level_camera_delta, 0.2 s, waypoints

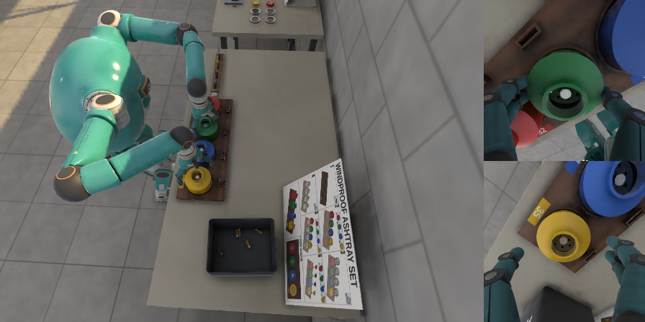R -186 880 429, 1 100 1, 76 -1 65, 118, tips 0 -68 146, 12 67 146, -12 67 146. L -169 932 679, 1 100 0, -68 1 -73, 95, tips 0 58 146, 12 -54 147, -12 -54 147. Base. Camera 992, -1 88 47, 100 1 0

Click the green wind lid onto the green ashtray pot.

R501501500500500500501t500500500i500500500m500500500 L500513500500500501485t500462497i500531498m500530498 B500500500
